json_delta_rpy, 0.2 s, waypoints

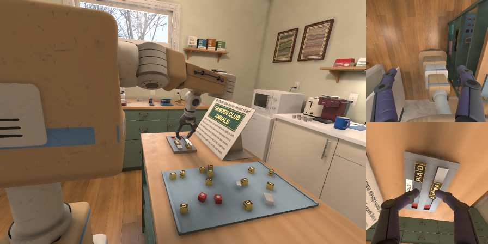R 420 -507 72, 28 5 -96, -17 99 0, 31, tips 0 -24 145, 0 24 146. L 400 89 281, 0 0 -100, 0 -100 0, 126, tips 0 75 146, 0 -74 147. Base. Camera -433 -235 416, 92 -28 -27, -28 -96 6

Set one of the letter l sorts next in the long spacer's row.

{"right": {"position": {"x": -54.0, "y": -29.6, "z": 1.1}, "rotation": {"roll": 0.1, "pitch": 1.1, "yaw": 16.5}, "grip": 0.25, "thumb": {"thumb_x": 0.0, "thumb_y": -1.7, "thumb_z": 1.0}, "index": {"index_x": 0.0, "index_y": 0.3, "index_z": -0.1}}, "left": {"position": {"x": -0.3, "y": -0.4, "z": 0.1}, "rotation": {"roll": 0.0, "pitch": -0.1, "yaw": 0.0}}}
